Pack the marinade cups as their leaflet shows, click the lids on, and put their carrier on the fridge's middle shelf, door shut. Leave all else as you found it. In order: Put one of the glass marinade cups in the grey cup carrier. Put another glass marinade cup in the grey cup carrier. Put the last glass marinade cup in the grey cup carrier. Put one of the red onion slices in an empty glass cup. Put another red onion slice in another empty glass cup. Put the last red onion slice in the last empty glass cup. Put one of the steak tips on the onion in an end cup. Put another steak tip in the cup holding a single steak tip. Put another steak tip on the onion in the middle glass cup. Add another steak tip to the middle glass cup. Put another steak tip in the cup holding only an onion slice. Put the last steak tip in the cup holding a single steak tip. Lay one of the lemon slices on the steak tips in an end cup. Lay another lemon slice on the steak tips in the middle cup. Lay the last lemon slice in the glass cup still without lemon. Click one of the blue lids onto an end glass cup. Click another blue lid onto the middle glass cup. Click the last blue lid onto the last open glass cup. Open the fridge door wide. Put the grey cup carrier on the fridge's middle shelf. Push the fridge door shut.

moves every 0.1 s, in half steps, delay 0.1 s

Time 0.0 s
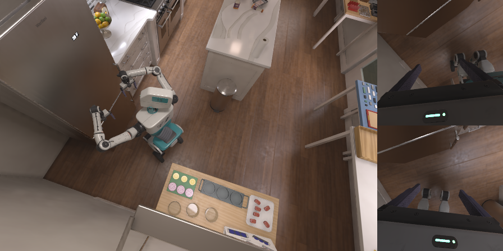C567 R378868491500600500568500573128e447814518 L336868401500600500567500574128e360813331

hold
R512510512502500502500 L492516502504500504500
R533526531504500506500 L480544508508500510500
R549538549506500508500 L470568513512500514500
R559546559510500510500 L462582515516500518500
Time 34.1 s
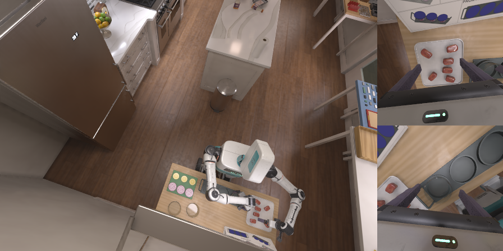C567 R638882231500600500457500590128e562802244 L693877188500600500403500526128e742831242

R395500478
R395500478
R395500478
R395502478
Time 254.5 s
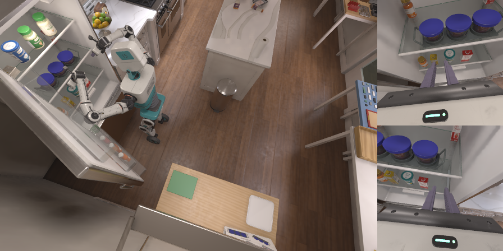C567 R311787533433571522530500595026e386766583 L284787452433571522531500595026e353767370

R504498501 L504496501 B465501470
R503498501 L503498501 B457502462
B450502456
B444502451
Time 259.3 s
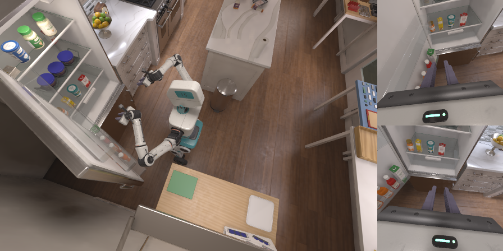C567 R418787462433571524535500594026e494766508 L388787381434570525536500593026e452767297

R527548539499500496500 L548506457522508501500e520578431
R536564553499500496500 L565506438528512500500e535606415
R541572560498500494500 L573504433530512502500e546624417
R541578566497500492500 L576508430532512501500
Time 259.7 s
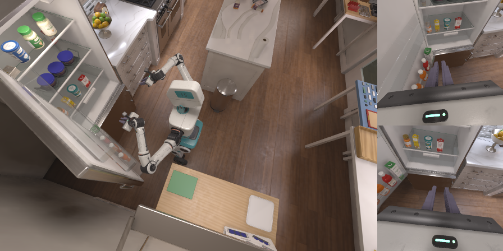C567 R423796469435572524535500594026e499772516 L396788373435566538541488591010e456782285

R541578566497500492500 L576508430534514500500
R542578563498500494500 L578506429534514500500
R543578565500500494500 L580506428532514501500e582626481
R543578565499500492500 L580504428532514501500
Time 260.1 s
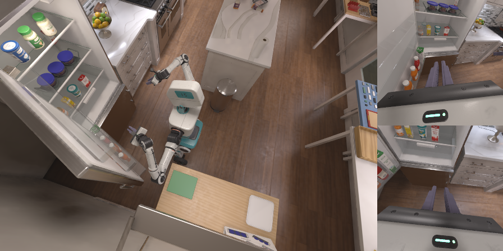C567 R432813483437575522534501594026e513785529 L413789357438552560549466580010e470812272

R542576563497500492500 L578504427532514499500
R542578563497502492500 L577504425532514499500e573602520
R543578565498502494500 L576504423532512501500
R543576565498500494500 L568504418533510498500e565576534
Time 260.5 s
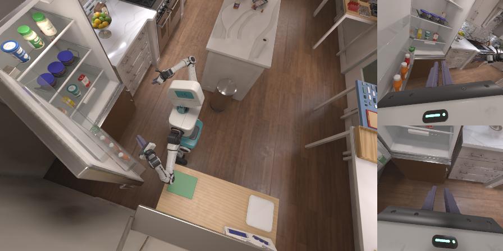C567 R440828496441578521534500594026e531797536 L428790343444536574556450566010e488838274

R543576565500500494500 L559504410533506497500e562556531
R542576563500500494500 L543506401530500495500
R542576563498500494500 L526506395528494494500
R543576565497500492500 L507508391525488493500
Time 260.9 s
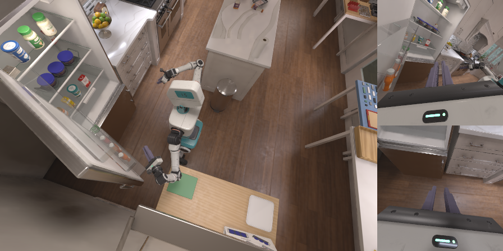C567 R451847512445581520534500594026e552807535 L443791322447514584558434548010e501852281

R543576565498500494500 L493510388524482489500e515504505
R542576563498502494500 L482510385521478488500e508494499
R542574563498502494500 L475510386519476489500e508486493
R536564553498500494500 L472512387519476487500e509482488
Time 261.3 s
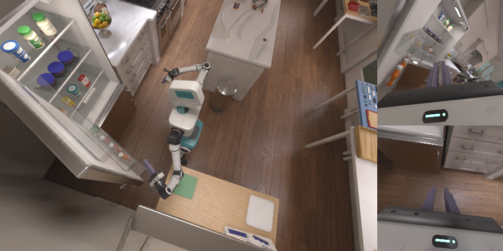C567 R460864526448584519534500594026e568809530 L443794297438503578548422541010e505853283

R528550543 L472512387519476487500e505478485
R515526524 L471512385519474487500e503474484
L471512385520474486500
R500500500 L469512386520476486500
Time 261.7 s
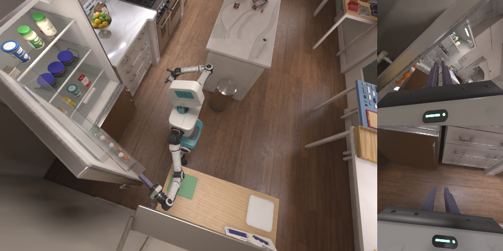C567 R466875535450585517534501594026e575810527 L437796273425499567533413536010e506848280

L464514390520476484500
L446520405520480480500
L426526427522488477500
L410530469519500476500
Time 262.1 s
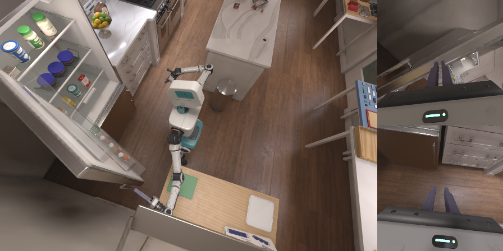C567 R466875535450585518534500594026e575810527 L429800250416500554517405526010e504839275

L402530510515510477500
L401528538511516479500
L405526554510520479500
L409526559508522480500
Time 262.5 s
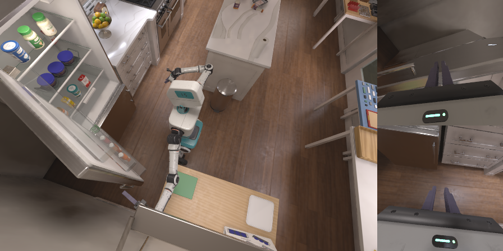C567 R466875535450585518534500594026e575810527 L409807250420507560502401513010e493831271

L413524559508520482500
L423522562507518485500
L439518565505516485500
L467510561503510490500
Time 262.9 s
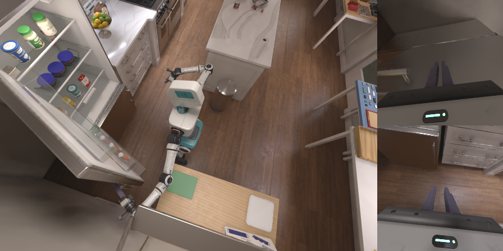C567 R466875535450585518534500594026e574810527 L390812263433512573490401508010e480824271

L495504555
L510502552500502500500
L515500552500502500500
L521500558497506497500e527528503
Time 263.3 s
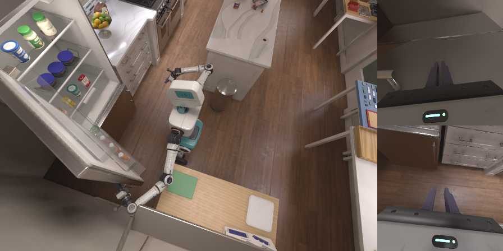C567 R466875535450585518534500594026e574810527 L387813276437514576486401507010e483828271

L530500572490516495500e518518504
L534498581487518494500e513510502
L535500585486520492500e508502499
L535500591485524493500e504496499
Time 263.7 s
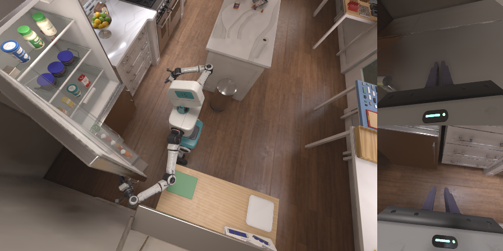C567 R466875535450585518534500594026e574810527 L393813290444521580484402514010e488832272

L537500601483528494500e497490497
L534500611481530494500e486484497
L529500615479530495500e480478497
Re498506501 L525500610479528495500e471468496
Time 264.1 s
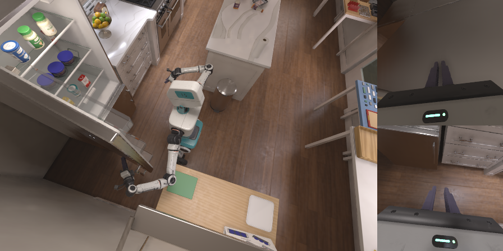C567 R466875535450585518534500594026e574810527 L401813312461534586483406530010e488830272

L520502608482526496500e467468497
L514500608487520498500
L506498609492512501500
L500500611494506502500
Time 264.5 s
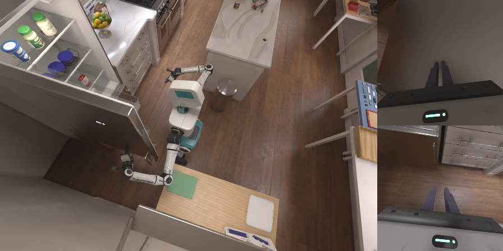C567 R466875535450585518534500594026e575810527 L405813336479547586488412545010e481824271

L496500610496506501500
L491502610496506501500
L486500607496506501500
L480500608497506503500
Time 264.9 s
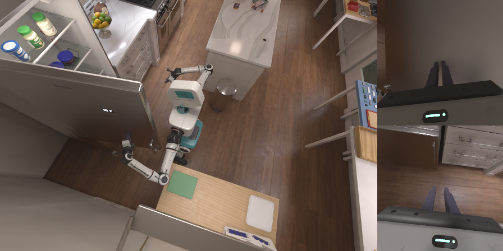C567 R466875535450585518534500594026e575810527 L405813360483551585491414550010e474815272

L475500607497504503500
L468500605496500506500
L461500604498494511500e440440539
L454500602499490515500e445442541
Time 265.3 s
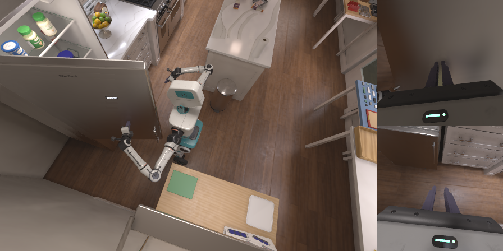C567 R466875535450585518534500594026e575810527 L400814384485553583495416553010e459803277

L448498598498488518500
L443498595496488518500
L436498594496486518500
L430500589496486518500
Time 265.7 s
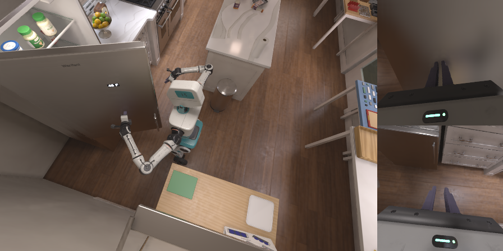C567 R466875535450585518534500594026e575810527 L389814406473553580501417556010e446790289

L425500587494486519500e455438587
L421500582497484520500e461440593
L416498580501484521500e466452593
L412498575503484520500
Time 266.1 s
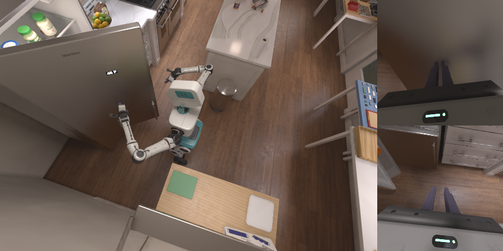C567 R466875535450585518534500594026e575811527 L374814425458551575507420559010e436777308

L408498570502484523500
L406498564502482523500
L402498559502482523500
L396498553504480524500e466542587
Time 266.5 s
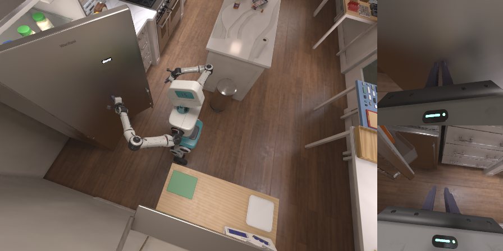C567 R466875535450585518534500594026e575810527 L355814441442543569513421559010e428773329

L393498545506478523500e467556584
L397498538508478523500e472566576
L401498527510478522500e478570574
L410498522510480522500e487568575
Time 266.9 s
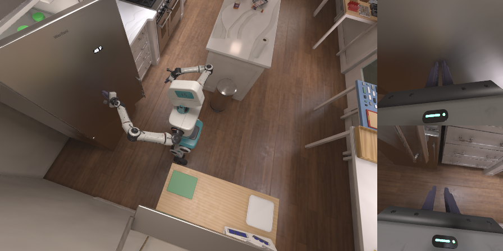C567 R466875535450585518534500594026e575810527 L334814453427529561518421559010e422784347

L414496516508480521500e496568578
L425498510506482517500e503562578
L437500504505484515500e513552570
L463498499
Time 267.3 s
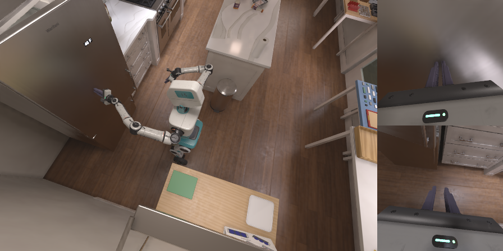C567 R466875535450585518534500594026e575810527 L316813457416515552521421557010e421798365

L486498497501496504500
hold
hold
L499500498
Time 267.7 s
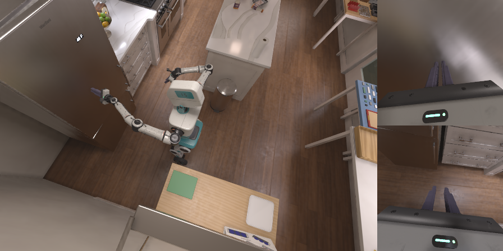C567 R466875535450585518534500594026e575811527 L311813457414511549523421557010e422802371

hold
hold
hold
hold
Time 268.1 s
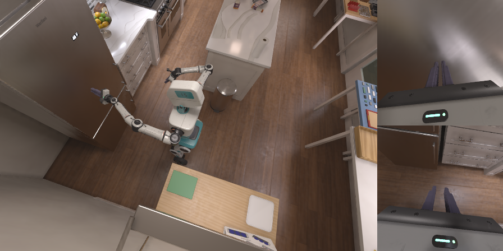C567 R466875535450585518534500594026e575811527 L311813457413511549522421557010e422802370

hold
hold
hold
hold
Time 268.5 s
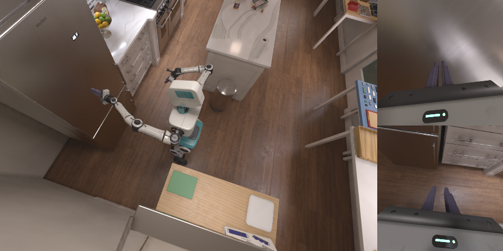C567 R466875535450585518534500594026e575811527 L311813457413511549522421557010e422802370

hold
L524506485500500500540
L549510471500500500540
L568508458500500500540e483486402
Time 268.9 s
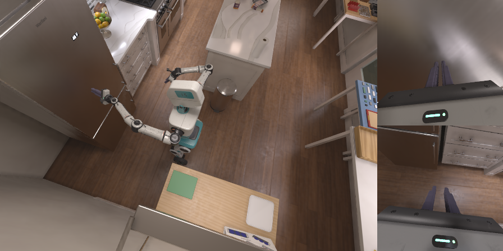C567 R466875535450585518534500594026e575811527 L313814456413511549522421557010e421801366

L583512453500500500535e490486402
L592514449e496496401
L592514447e502498412
L592516447e506498423
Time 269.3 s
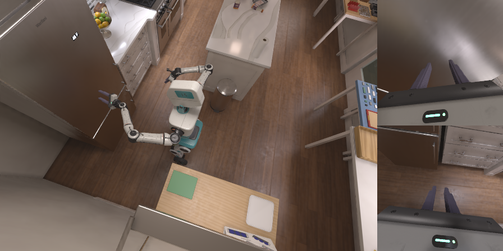C567 R466875535450585518534500594026e575810527 L331817446413511549522421557060e418799345

L590516450e509500431
L579514454e510500445
L563514462
L537508478
